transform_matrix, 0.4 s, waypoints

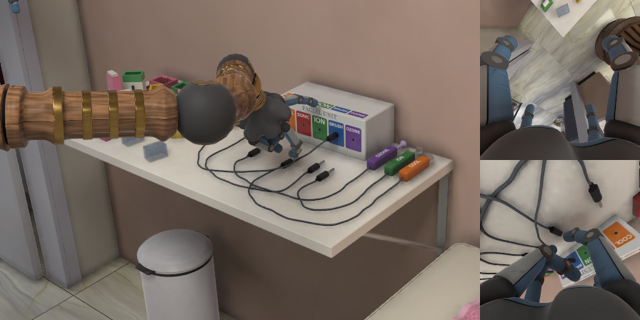R 905 -266 931, 51 -1 -86, 86 -1 51, 84, tips 0 35 122, 22 0 179, 0 139 161, -22 0 179. L 663 542 1245, 0 0 -100, 0 -100 0, 195, tips 0 110 179, 110 0 179, 0 -110 179, -110 0 179. Base. Camera -385 -1433 1783, 62 64 -45, 69 -72 -7
right matrix: 0.013 0.863 0.505 0.905 1.000 -0.010 -0.008 -0.266 -0.001 0.505 -0.863 0.931; gripper: 0.084; thumb: 0.000 0.035 0.122; index: 0.022 0.000 0.179; middle: 0.000 0.139 0.161; ring: -0.022 0.000 0.179
left matrix: 1.000 0.000 -0.002 0.663 0.000 -1.000 -0.001 0.542 -0.002 0.001 -1.000 1.245; gripper: 0.195; thumb: 0.000 0.110 0.179; index: 0.110 0.000 0.179; middle: 0.000 -0.110 0.179; ring: -0.110 0.000 0.179
base: 0.000 0.000 0.000

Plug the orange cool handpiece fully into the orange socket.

right matrix: -0.003 0.866 0.500 0.904 1.000 0.003 0.001 -0.265 -0.001 0.500 -0.866 0.915; gripper: 0.085; thumb: 0.000 0.034 0.121; index: 0.022 0.000 0.178; middle: 0.000 0.140 0.160
left matrix: 1.000 0.000 -0.001 0.663 0.000 -1.000 0.000 0.543 -0.001 0.000 -1.000 1.244
